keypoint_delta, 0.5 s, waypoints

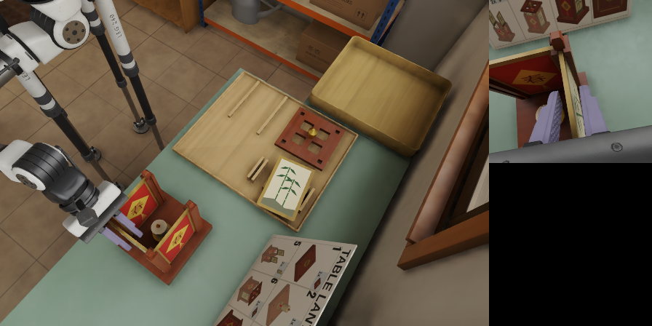R -211 689 166, 53 77 -36, -57 0 -82, 23. Base. Camera 875, 4 89 45, 100 -4 0

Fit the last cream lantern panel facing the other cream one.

R483472514 B500500500
